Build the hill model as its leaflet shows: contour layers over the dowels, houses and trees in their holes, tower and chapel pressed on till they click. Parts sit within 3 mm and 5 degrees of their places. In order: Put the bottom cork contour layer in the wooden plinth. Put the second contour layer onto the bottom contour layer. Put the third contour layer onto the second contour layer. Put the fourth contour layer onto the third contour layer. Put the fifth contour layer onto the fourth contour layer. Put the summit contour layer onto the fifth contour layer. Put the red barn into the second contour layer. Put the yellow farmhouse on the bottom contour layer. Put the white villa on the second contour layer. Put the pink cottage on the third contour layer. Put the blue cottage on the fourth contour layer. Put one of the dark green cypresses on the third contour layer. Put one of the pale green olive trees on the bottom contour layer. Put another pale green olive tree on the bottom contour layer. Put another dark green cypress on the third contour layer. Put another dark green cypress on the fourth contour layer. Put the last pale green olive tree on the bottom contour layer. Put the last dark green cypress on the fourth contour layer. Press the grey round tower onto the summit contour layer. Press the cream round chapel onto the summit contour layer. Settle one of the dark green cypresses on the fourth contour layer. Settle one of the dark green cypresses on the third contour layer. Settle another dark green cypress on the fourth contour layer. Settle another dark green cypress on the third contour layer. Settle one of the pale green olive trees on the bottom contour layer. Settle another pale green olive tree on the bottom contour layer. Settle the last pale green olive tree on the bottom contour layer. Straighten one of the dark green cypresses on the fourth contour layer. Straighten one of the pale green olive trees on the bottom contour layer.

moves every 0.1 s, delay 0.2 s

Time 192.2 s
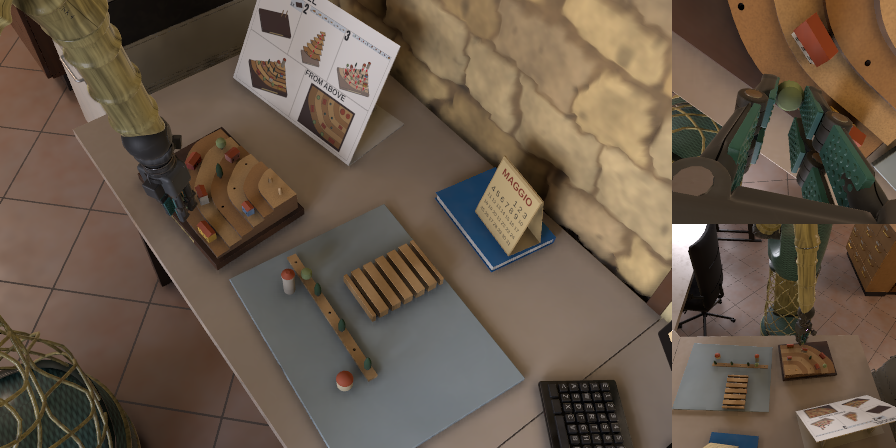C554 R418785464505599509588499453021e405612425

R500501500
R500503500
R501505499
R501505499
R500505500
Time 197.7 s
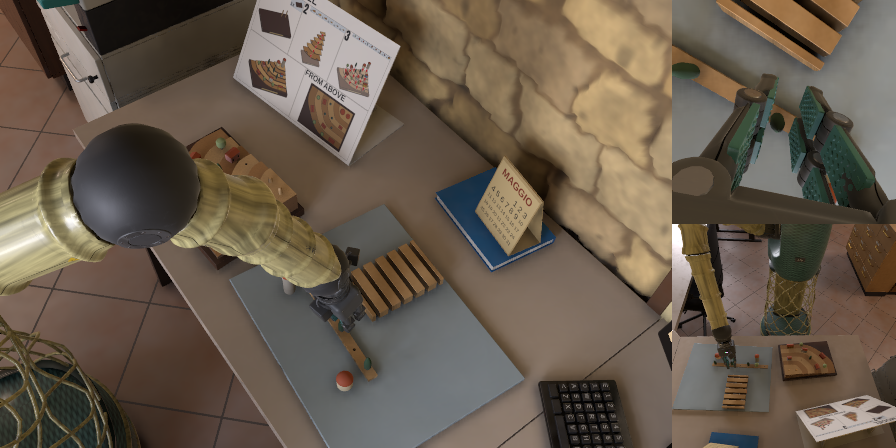C554 R505789404517597519573500432023e456628350

R500507500
R499504500
R499501500
hold
R500499500500500499477
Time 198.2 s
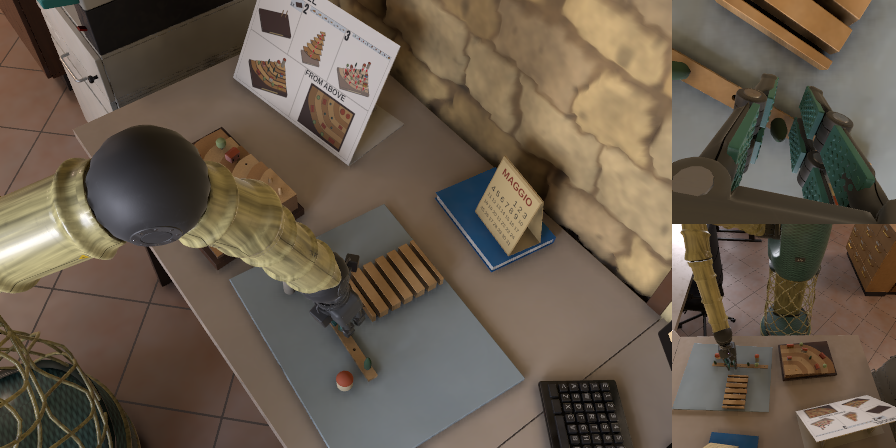C554 R505793404517597519573500432023e457631352

hold
hold
hold
R500499500
R500496500
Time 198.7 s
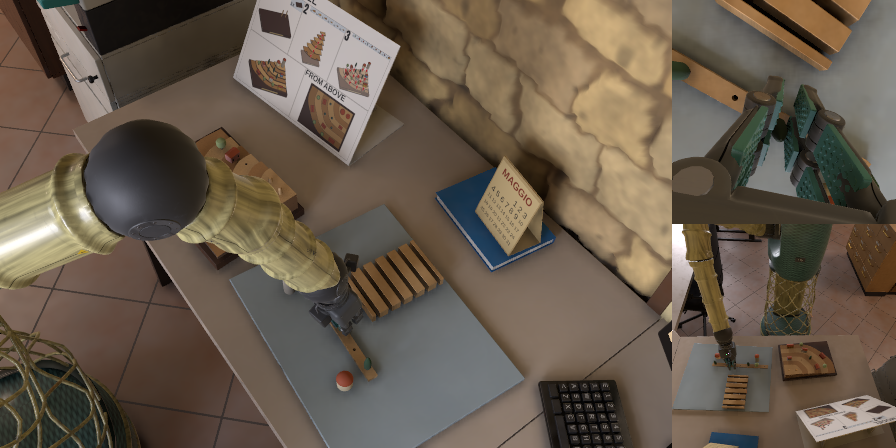C554 R505793404518597519573500432013e457630353

R499492501
R499488500
R500488500
R500492500
hold
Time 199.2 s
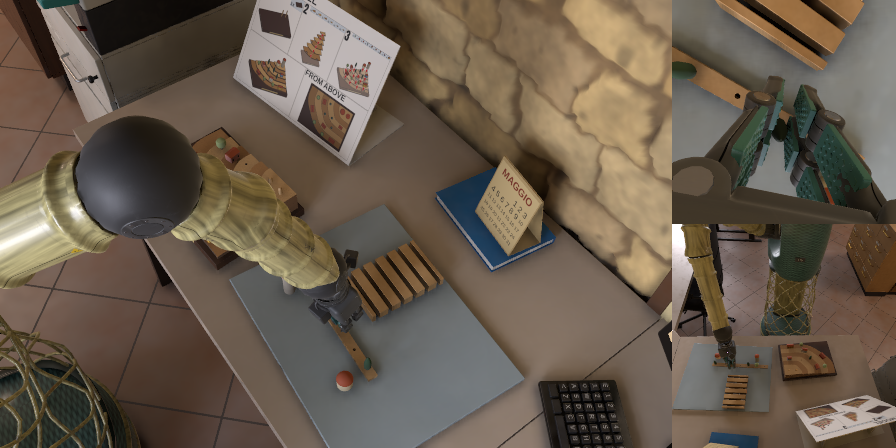C554 R505788404518597519573500432013e455627351

hold
hold
hold
Re503504489
hold
Re504506483
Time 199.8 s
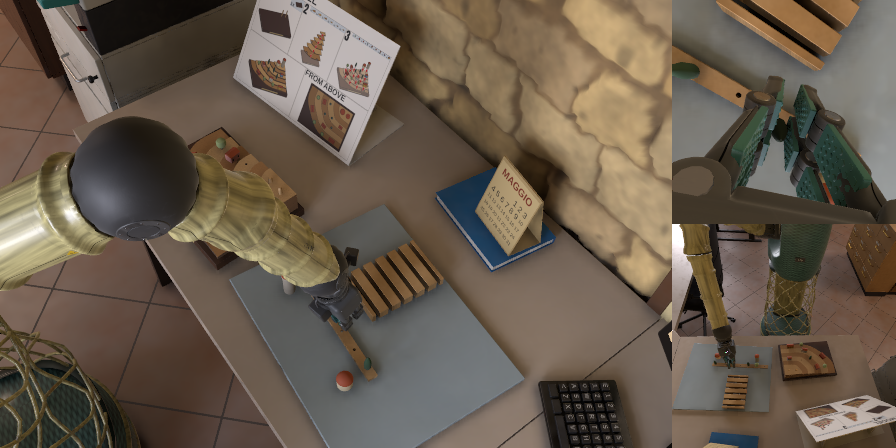C554 R505788404518597519573500432013e456627349

Re504507478
Re504509479
Re504510479
R499500501e505511476
R499500500500500501500e505513475
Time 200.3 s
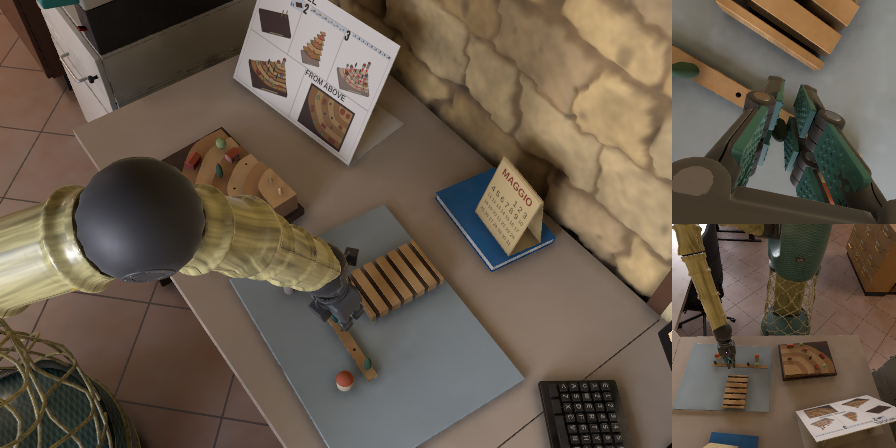C554 R505788404518597519573500432013e458631339

Re505515474
Re504516473
R497496504
R492489509
R485480517500502499500
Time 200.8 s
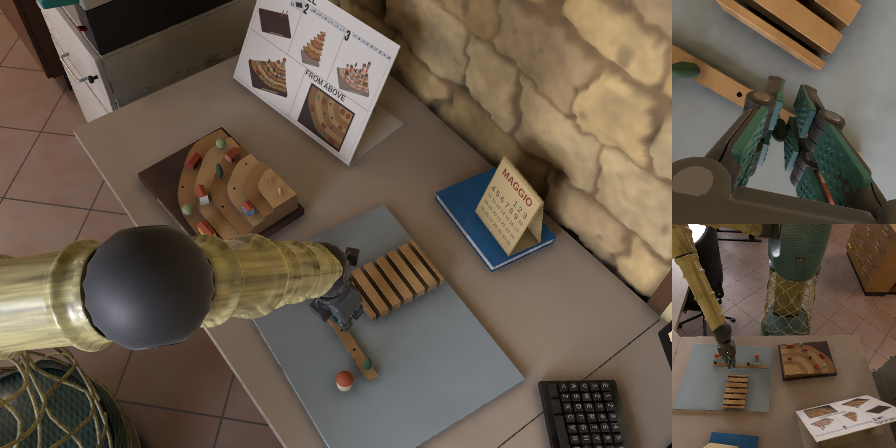C554 R505788404517597519573500432013e460637327

R479475522500503500500
R476473527499503500500
R473475530499503500500e487474527
R470481533500503500500
R467488535500504501500
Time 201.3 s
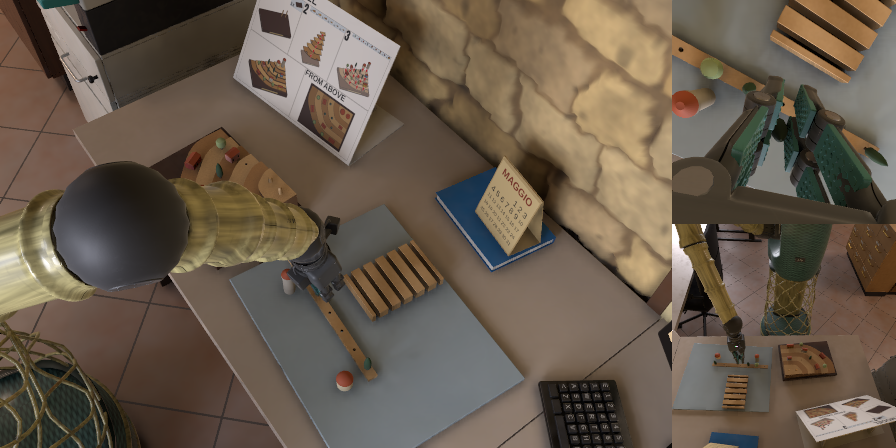C554 R492774418519597517569499428013e453623339

R466494538500504501500e487484548
R465498539500504500500e486487550
R465500538500504500500e484489551
R465500538500504500500e482491550
R465499539500504500500e481493547
